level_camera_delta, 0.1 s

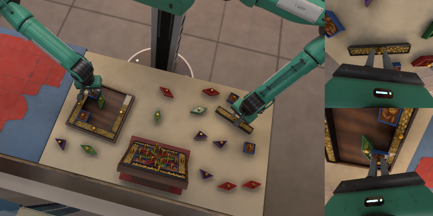R -276 1068 458, 0 100 1, -100 0 -4, 11. L 418 1088 340, 0 100 0, -66 0 75, 24. Base. Camera 1139, 5 94 33, 100 -5 0

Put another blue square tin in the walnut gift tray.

R500505500500500500489 L500503500 B500500500
